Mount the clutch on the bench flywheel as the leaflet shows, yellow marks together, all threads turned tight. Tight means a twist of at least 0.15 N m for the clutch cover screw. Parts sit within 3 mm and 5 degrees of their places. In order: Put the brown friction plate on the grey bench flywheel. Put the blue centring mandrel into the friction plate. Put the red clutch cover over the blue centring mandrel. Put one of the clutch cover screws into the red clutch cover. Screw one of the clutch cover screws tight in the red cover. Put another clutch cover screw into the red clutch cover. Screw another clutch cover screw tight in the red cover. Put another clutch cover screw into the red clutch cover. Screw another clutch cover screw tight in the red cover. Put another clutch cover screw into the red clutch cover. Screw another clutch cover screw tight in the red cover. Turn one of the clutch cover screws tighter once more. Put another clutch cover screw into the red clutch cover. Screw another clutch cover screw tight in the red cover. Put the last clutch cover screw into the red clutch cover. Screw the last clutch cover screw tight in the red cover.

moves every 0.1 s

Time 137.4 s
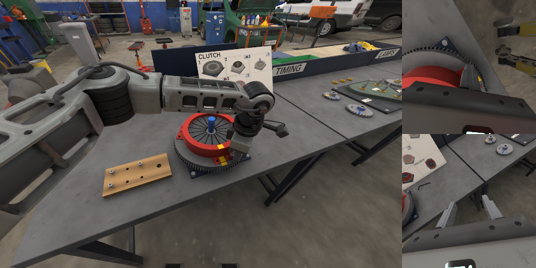C544 R634552306507564576600500491060e622532194 L531592318499600501455500411000e460528304 E500544

L504500517
L493500511
L487500497
L484500484
L488500480
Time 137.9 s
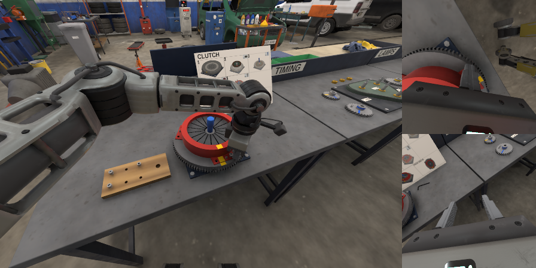C544 R634552306507564576600500491060e621532194 L529592318501600501455501411000e458528304 E500544

L496500490
L507500505
L512500517
L504500517
L494500511
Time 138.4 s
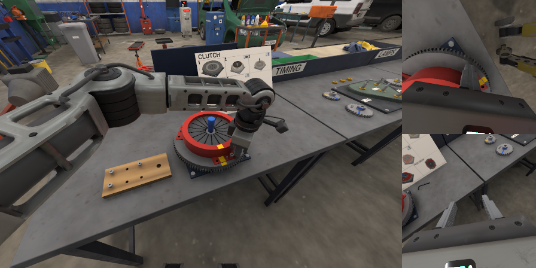C544 R634552306507564576600500491060e621532194 L531592321499600501455500411000e462528303 E500544

L488500497
L484500484
L488501480
L496500490
L507500505
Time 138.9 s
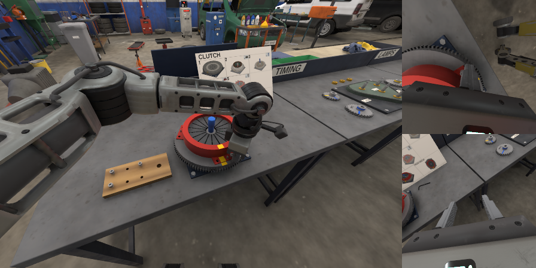C544 R634552306507564576600500491060e622532194 L530592316499600501455500411000e459528304 E500544

L511500517
L504500517
L494500510
L488500496
L484500484
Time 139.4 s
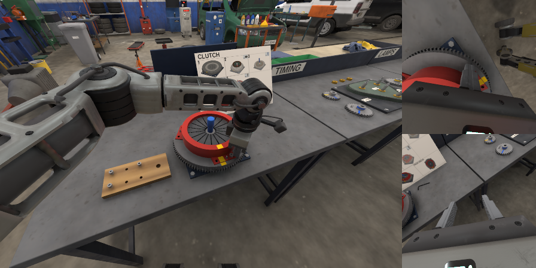C544 R634552306507564576600500491060e621532194 L530592319501600501455501411000e460528304 E500544

L487501481
L496500491
L507500506
L512500517
L504500517
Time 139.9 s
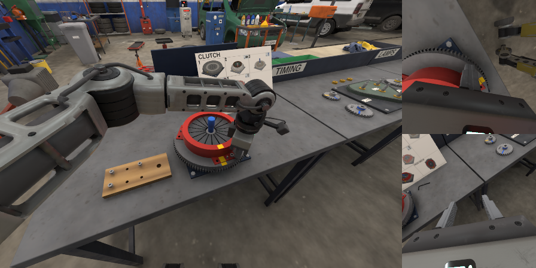C544 R634552306507564576600500491060e622532194 L531592319499600501455500411000e462528304 E500544

L494500511
L488500496
L484501484
L488501479
L495501485
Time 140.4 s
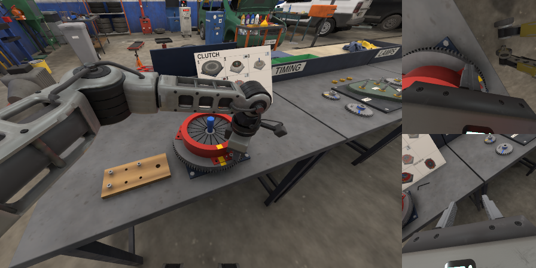C544 R634552307507564576600500491060e621532194 L529592316500600501455501411000e458528304 E500544

L501500497499494502500
L508500509500487501526
L507501510500489501500
L502500504500495500500
hold
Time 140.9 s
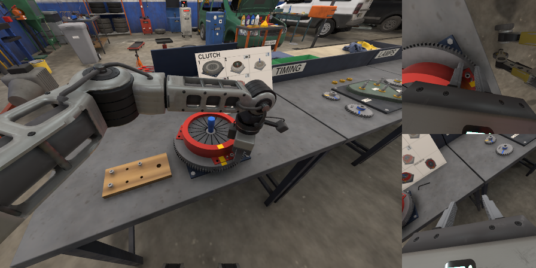C544 R634552306507564576600500491060e622532195 L531592319499600501467500405026e462528304 E500544

L500500500
hold
hold
hold
L495500501500502500494
L491500502500504500500
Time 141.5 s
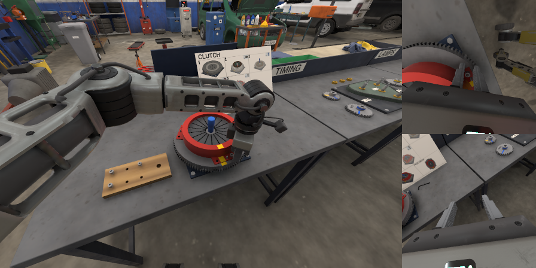C544 R634552306507564576600500491060e622532194 L531592319499600501466501406020e461528304 E500544

L492500503500503500500
L495500502
hold
hold
L498500501500500501480
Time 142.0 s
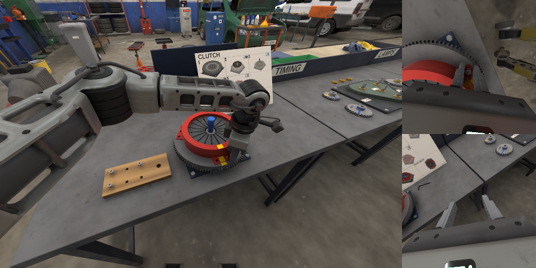C544 R634552306507564576600500491060e621532194 L529592319499600501463501407020e459528304 E500544

hold
L498500501500499500500
hold
L499500501500500500500
L499500501500506500500
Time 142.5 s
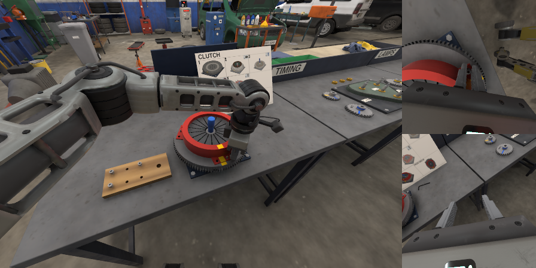C544 R634552306507564576600500491060e622532195 L528592319499600501462500407011e459528304 E500544

L498500500500513501500
L498500500500516501500
L499500500501517500500
L499500501501517500500
L499500501500516500500
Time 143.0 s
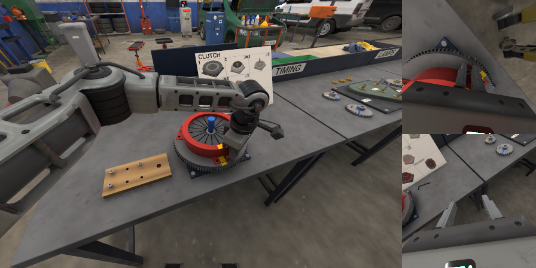C544 R634552306507564576600500491060e622532195 L528592319499600501438500422012e458528304 E500544

L499500501500510500500
L500500501500504500510
L500500501500501500509
hold
hold
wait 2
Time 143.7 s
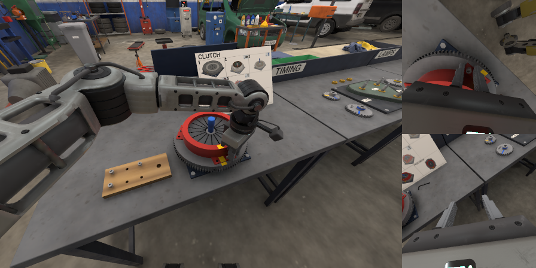C544 R634552306507564576600500491060e622532194 L528592319499600501433500426021e458528304 E500544

L501486498500501500500
L501472496500503500500
L497465495500505500500
L487467495500507500507
L468480497500508500500
